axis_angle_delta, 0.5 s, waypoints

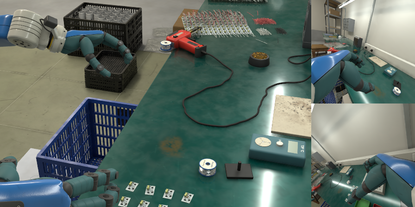R 520 -110 343, -8 92 -38, 99 5 -9, 96, tips 15 -12 123, 21 106 124, 4 106 125. L 418 450 200, 77 -26 -58, -38 -92 -10, 67, tips 15 -6 125, 21 -88 126, 4 -89 125. Camera 707 -470 669, -18 84 -52, 98 20 0

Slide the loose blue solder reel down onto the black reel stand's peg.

right position: 0.1 0.0 0.0; rotation: 0.66 -0.12 0.74 0.1
left position: 16.9 -8.5 -8.2; rotation: 0.02 0.85 0.52 21.9; gripper: 7.0; thumb: 0.0 0.2 0.0; index: 0.0 -0.1 0.0; middle: 0.0 0.0 0.0
